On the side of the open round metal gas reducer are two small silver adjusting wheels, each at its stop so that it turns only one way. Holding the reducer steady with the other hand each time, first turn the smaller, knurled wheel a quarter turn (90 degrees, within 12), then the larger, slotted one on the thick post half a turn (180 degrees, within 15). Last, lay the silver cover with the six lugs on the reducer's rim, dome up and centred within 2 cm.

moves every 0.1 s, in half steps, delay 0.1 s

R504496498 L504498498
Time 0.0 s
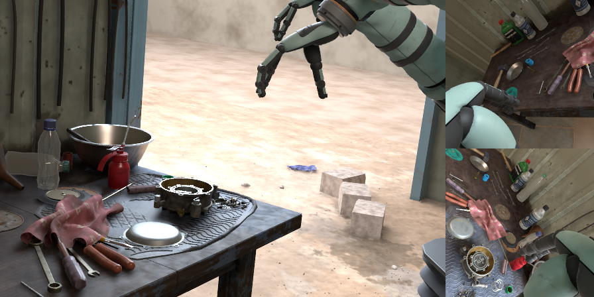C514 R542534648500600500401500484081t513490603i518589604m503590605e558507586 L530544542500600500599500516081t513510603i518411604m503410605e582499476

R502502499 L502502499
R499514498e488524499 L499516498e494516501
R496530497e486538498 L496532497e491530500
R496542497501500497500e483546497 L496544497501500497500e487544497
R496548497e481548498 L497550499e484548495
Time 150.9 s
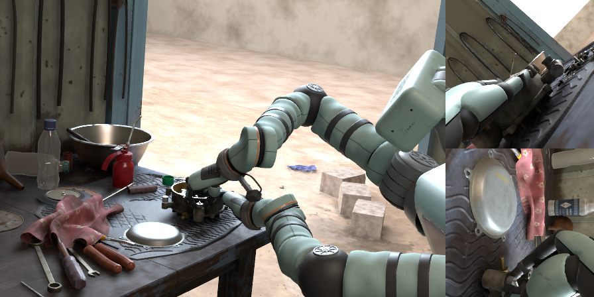C514 R497619615499582557400500498004t513528604i513553606m506538553e552571658 L507630622459578547552562442020t558426573i526397596m504390601e548609515

hold
Ri500501500
Rt500499501i500499501m500499503
R501498502i500498500m500499506 Li497533509
R500498500500502500500m500499506
R498496501500514500500m500500505
R496496500500526500500m500500504
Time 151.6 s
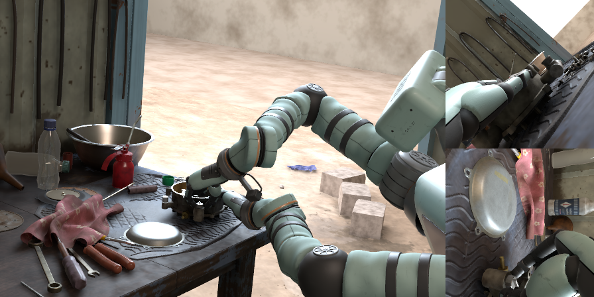C514 R497619615499582557400500498008t513525604i513555606m506536557e552571658 L507630622459578547552562442020t558426573i526397596m504390601e548609515

R495498498500532500500m500500502
R496498500500532500500t500499500m500500502
R496498500500532500500 Li499534509
R496498502500532500500
R496498502500532500500
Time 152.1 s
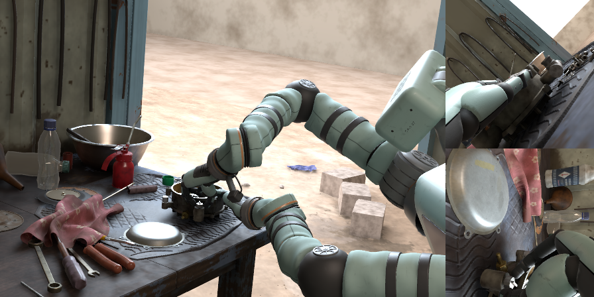C514 R497618615514582556403500524008t513525604i513554605m506536561e546567650 L507630622459578547552562442020t558426573i525397596m504390601e548609515

R495500502500532500500
R495500504500532500500
R497500503500532500500
R497498503500532500500
R497500503500532500500
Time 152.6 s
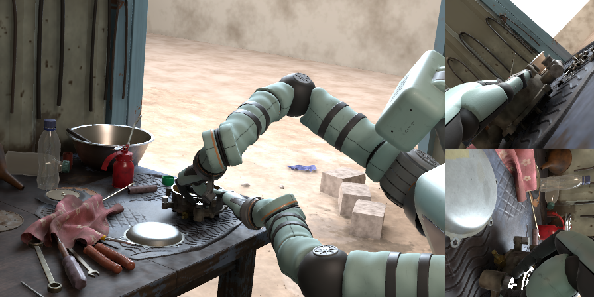C514 R496618615530582549415500552008t513524604i513554605m506536562e542562642 L507630622459578547552562442020t558426573i526397596m504390601e548609515

R497500503500532500500
R498502505500530500500
R500504504500520500500
R502504504
hold
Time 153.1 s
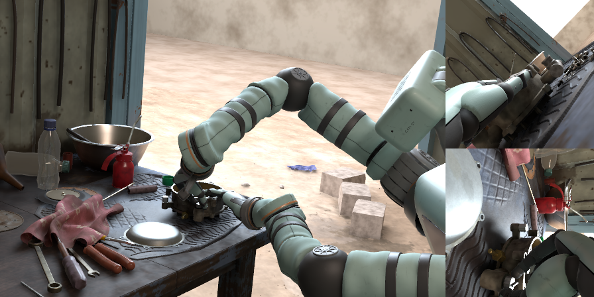C514 R496619616543582538434500575008t513524604i513554605m506536562e540559635 L507630622459578547552562442020t558426573i526397596m504390601e548609515

hold
hold
R501500502t500505500i501496500
hold
Ri500496500
R501500502i500499500
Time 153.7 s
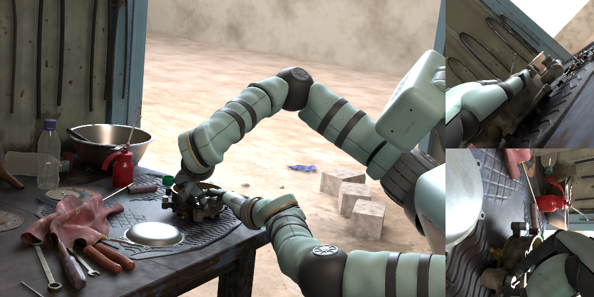C514 R496619616543582538434500576005t513527604i513552605m506536562e540559635 L507630622459578547552562442020t558426573i526397596m504390601e548609515

Rt501509497i501491497m500500499
Rt502519492i504481492m500500498
Rt503526488i505474487m500500497
hold
R497504499500496500500i501475487m500500497
R497502499500486500500
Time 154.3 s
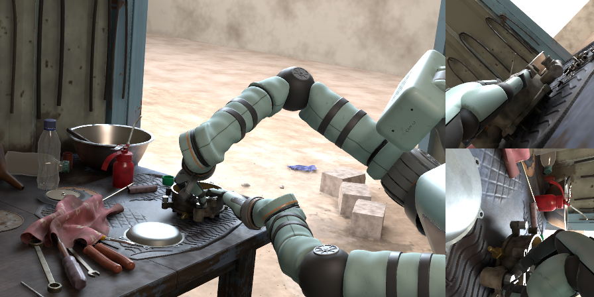C514 R497619616543582538434500575000t512530604i514549605m506536559e540559635 L507630622459578547552562442020t558426573i526397596m504390601e548609515

R499500498500474500500m500500497
R500500496499468498500e503524527
R500500496497470499500
R498500496498480501500i505476488m500500498
hold
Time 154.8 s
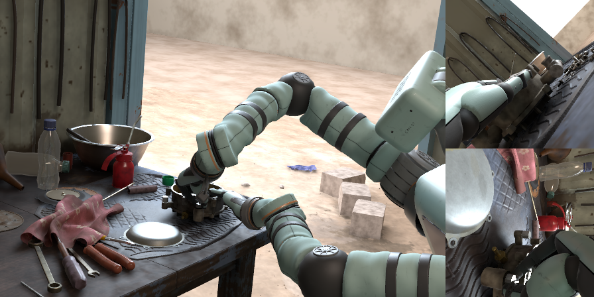C514 R497619616533582546419500558000t513531604i513550605m506536556e542562641 L507630622459578547552562442020t558426573i526397596m504390601e548609515

hold
R498500496500486500500m500501498
R500500496500472500500
R501500497499466498500
R502500499499468498500
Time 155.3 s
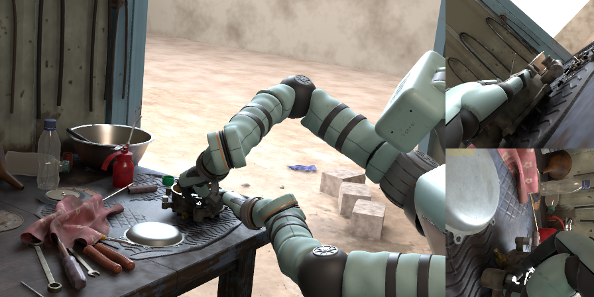C514 R497619616526582551411500546000t513531604i513550605m506537553e543564645 L507630622459578547552562442020t558426573i526397596m504390601e548609515

R502500499500480500500
hold
R499500498
hold
R499500498500498500500i505474487
R501500497500486500500
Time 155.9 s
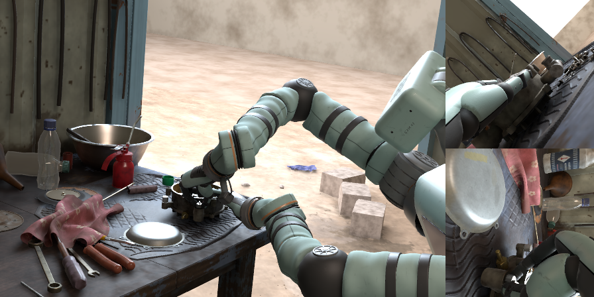C514 R497619616520582554406500535000t514531603i513550605m506538553e545567649 L507630622459578547552562442020t558426573i526397596m504390601e548609515

R502500499500472500500
R502500499500468500500
R504500498499470498500
R502502499499480498500t500522490i505474486
hold
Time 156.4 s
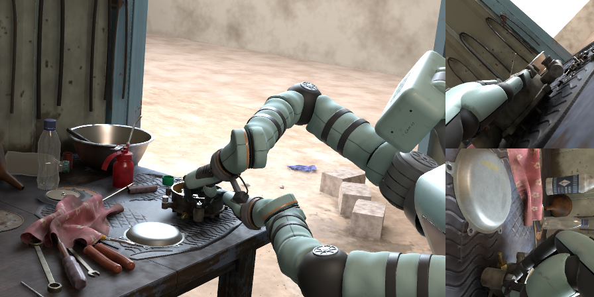C514 R497619616508582557401500514000t515532603i513551605m506538553e549570654 L507630622459578547552562442020t558426573i526397596m504390601e548609515

hold
R501502497498484501500
R502502499498470501500
R504502498500466500500
R504502498500470500500
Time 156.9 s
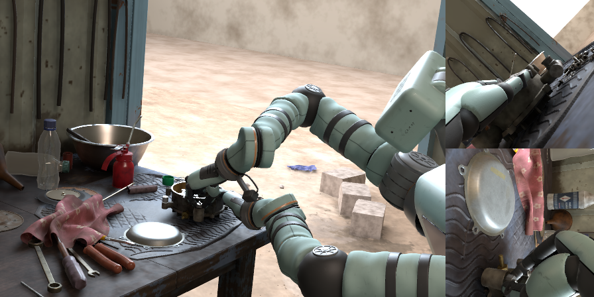C514 R497619616500582557400500501000t515532603i513551605m506538553e552571658 L507630622459578547552562442020t558426573i526397596m504390601e548609515

R502500499500480500500t499521490
hold
hold
Rt499516493i504479490
Rt499506498i501492498
Rt500499500i500501500
